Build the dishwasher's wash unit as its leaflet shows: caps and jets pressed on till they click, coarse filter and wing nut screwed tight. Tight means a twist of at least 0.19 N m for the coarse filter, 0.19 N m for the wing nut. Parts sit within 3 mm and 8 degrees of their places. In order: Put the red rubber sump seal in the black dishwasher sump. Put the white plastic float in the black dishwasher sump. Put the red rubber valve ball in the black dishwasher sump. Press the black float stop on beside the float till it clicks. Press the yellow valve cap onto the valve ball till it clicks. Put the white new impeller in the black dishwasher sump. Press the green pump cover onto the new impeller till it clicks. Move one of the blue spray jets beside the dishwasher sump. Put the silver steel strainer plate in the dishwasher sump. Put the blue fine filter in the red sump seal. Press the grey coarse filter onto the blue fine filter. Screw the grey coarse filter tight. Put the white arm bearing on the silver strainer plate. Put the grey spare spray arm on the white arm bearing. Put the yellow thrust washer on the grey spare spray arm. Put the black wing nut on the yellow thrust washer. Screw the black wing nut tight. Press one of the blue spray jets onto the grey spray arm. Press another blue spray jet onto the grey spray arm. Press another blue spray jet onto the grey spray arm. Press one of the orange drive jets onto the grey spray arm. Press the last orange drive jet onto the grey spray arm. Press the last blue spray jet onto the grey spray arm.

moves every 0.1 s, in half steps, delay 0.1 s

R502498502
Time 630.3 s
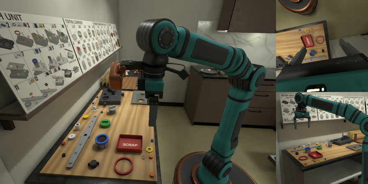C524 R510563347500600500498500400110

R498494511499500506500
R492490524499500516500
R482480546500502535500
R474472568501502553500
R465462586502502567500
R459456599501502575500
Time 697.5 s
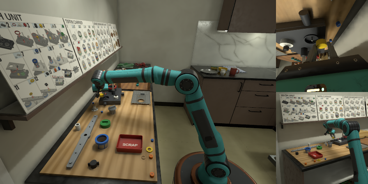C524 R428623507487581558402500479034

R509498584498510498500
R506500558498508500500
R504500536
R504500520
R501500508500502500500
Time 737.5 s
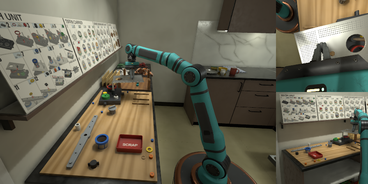C524 R487594526502594465400500494008

R403496471496588503500
R404496473498588502500
R405496479498588502500
R405496481498588502500
R407494482498588502500
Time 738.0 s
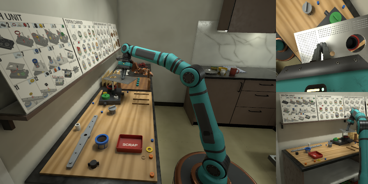C524 R468594521481593469415500553008

R410490486501588504500
R412486487501588504500
R415486489501586504500
R425488491501576504500
R440492493500562502500
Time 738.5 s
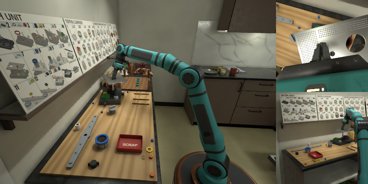C524 R449593518465593485463500593008

R460498495500542502500
R477502496500524502500
hold
R497500496
R502500498502502500500
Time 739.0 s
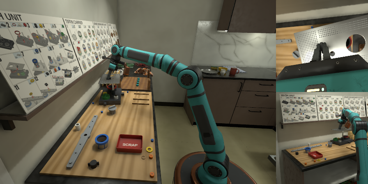C524 R440593517461592496492500600008

hold
hold
hold
R502508498
R502520498
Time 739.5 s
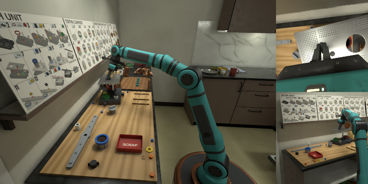C524 R440594517461592497492500600008

R502526498
R504522499
R504520499
R504522499
R502534498
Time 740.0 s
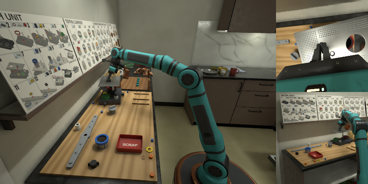C524 R440599517461592497492500600008

R502546498
R502558498500502500500
R504562497
R504562497
R504558497
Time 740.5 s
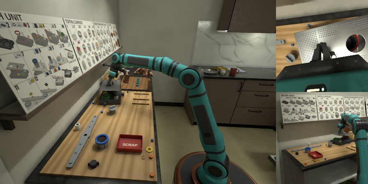C524 R440609517461592497493500600008

R502544498
R502528498
R502514498
hold
R504498499
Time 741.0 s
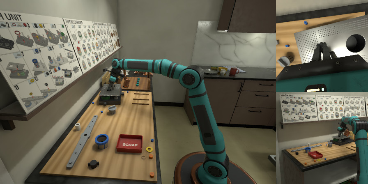C524 R440618517461592497493500600008

hold
hold
hold
R502496498500500500515
R502496498500500500505
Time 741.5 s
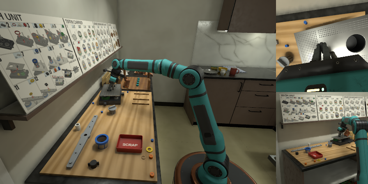C524 R440619517461592497493500600010

R502494500
R500482500
R501464494500498500500
R499454482500494502500
R496454466500490502500
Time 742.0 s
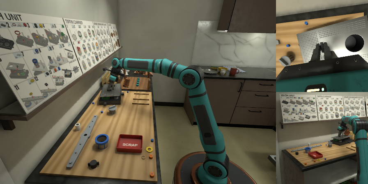C524 R440615517461592497493500600013

R493466448500486500500
R494478432500484500500
R498490411500482498500
R507496391501480496540
R514502376503480491540
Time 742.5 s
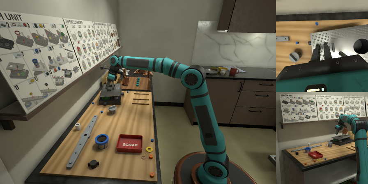C524 R438611505462592493483500599015

R520506364502480489540
R524508362504482487537
R523508360504482487500
R523510360504482487500
R523510360504482487500
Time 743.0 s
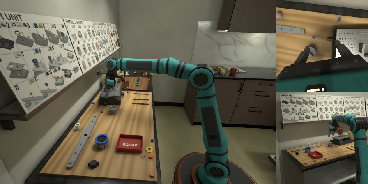C524 R442612478470595491470499595085

R525510359504480487500
R525512359504480487500
R525512359506480487500
R523512360506482487500
R523512360506482487500
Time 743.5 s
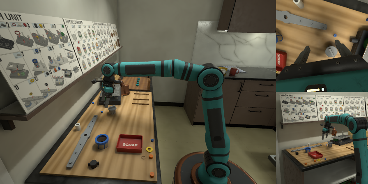C524 R446615453479597491459499591085

R524514362506482487500
R524514362506482487500
R524514362506482487500
R524516362506482489500
R524516364506482489500
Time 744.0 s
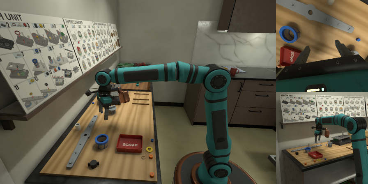C524 R450619422490599494447499585085

R524516364506482489500
R523516370508482488500
R518516385506484491500
R516516408505486493500
R511514439503490495500
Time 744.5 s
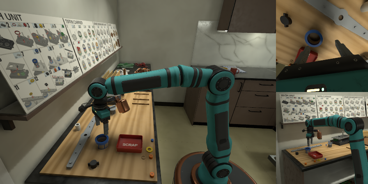C524 R454622396498600499437499578085

R508510464
R505508483
hold
R504502497
hold
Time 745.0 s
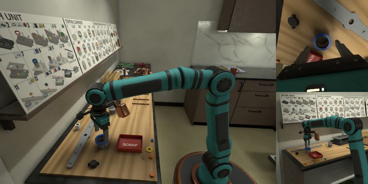C524 R455625389500600500434499575085

R502498500
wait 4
R501498504
hold
hold
hold
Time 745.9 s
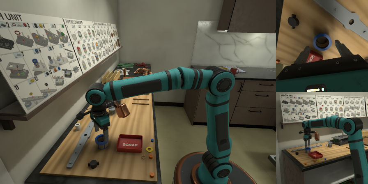C524 R455625389500600500434500575085

hold
R503506504
R501516504
R501526504
R500530502500500498500
R502526502
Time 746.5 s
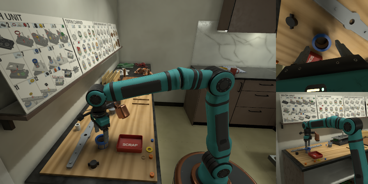C524 R455627390500600500434500575085

R502520500
R502512500
R502506500
hold
R502500502
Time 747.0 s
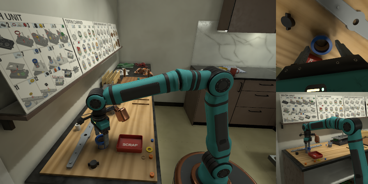C524 R455632390501600500434500575085

R502498502500500500474
hold
hold
hold
R502492500
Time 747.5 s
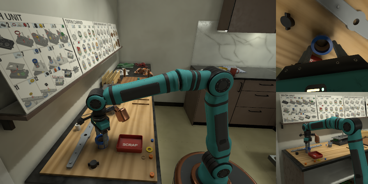C524 R455632390501600500434500575068

R502480500
R502464500
R502446502
R502438502
R502440502
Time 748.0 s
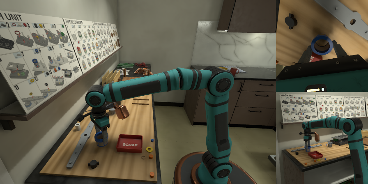C524 R455627390501600500434500575068

R500454500
hold
R502486500
R502494502
hold
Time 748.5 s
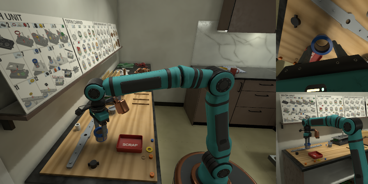C524 R454620390501600500434500575068

hold
R504496520
R506492544
R508486580500498500500
R512482610
R514480632502498500500
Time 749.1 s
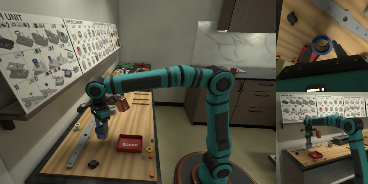C524 R455619395501600500434500575068

R515480642
R514478646504500499500
R514478646504500499500
R513478648504500497500
R515478648504498497500
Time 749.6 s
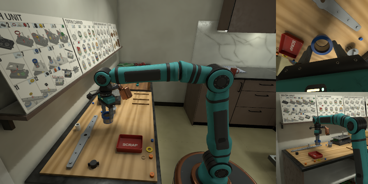C524 R457616420501600500433500574068

R513480648
R513480648504498499500
R513480648504500497500
R513480648504500497500
R513478648504500497500
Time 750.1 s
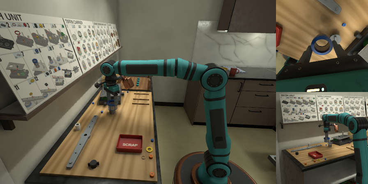C524 R460612453503600502432501574068

R513480648
R513480648504498497500
R510482647
R510482647506498499500
R510486647
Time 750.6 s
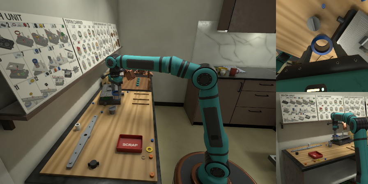C524 R463608483504600503432501573068

R510486647506500497500
R509490649504500497500
R504490648504498497500
R498492645
R482494637
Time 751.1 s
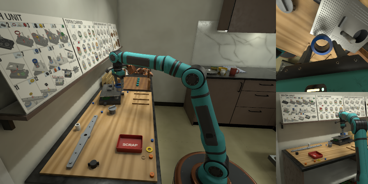C524 R464606513506600505431501573068

R462498627500498502500
R435506611499500504500
R413512593495502507500
R409516567493506507500
R417516546493508507500
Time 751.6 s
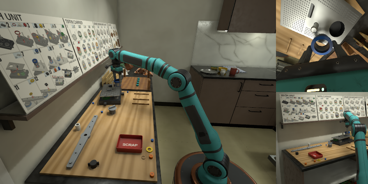C524 R456606539504600504431500572068

R440510525495508507500
R462504513
R481502506499502504500
R490500502
hold
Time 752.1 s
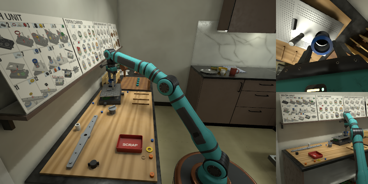C524 R443609545501600501434500575068

hold
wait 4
R501496496
hold
hold
R503496495
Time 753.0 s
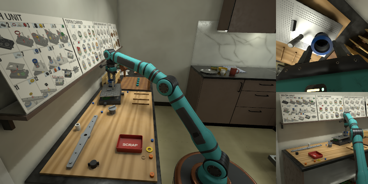C524 R443609545500600500434500575068

hold
hold
hold
R502504498498502500500
R502512498
R502520498
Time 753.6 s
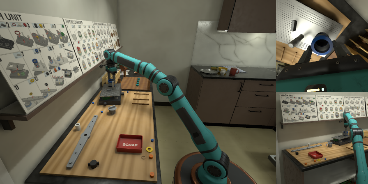C524 R443609545500600500434500575068

R502522498
R502532498
R502540498
R502540498
R502530498
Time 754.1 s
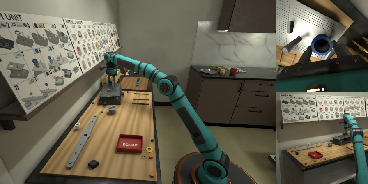C524 R442616545500600499434501575068

R502516498
hold
hold
hold
R504498497500500500514
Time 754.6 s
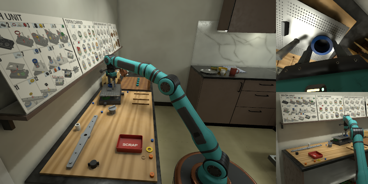C524 R442620545500600500434500575068

R504498497500500500511
hold
hold
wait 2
R502492498
R502478498
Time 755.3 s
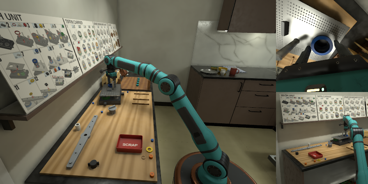C524 R443620545500600499434500575079

R505460495
R520446484500498500500
R535440469500498500460
R552434452502496500460
R560430436502498500460
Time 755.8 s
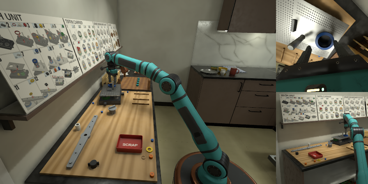C524 R446612542500600499434500575063

R556422417502498500474
R549422402500500500500
R536438386
R526462375500502500500
R516492365
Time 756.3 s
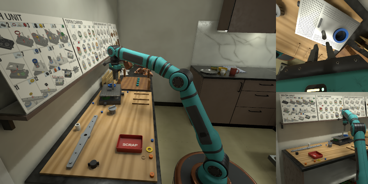C524 R455599524500600500433500575026

R511516360500502500500
R509536358498502500500
R505548361
R504558363498502500500
R502562364
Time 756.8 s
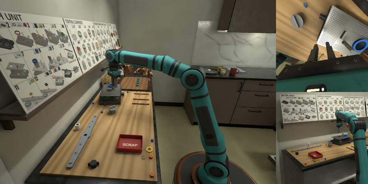C524 R456604497500600500434500576026

R502564365
R503564369
R504558387500502500500
R502552408
R501538439
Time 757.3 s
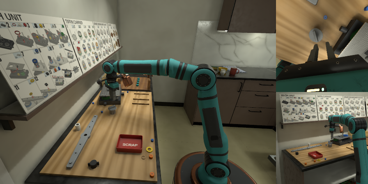C524 R456617471500600500435500576026

R501526463
R503514483
R503506491
R501502496
hold
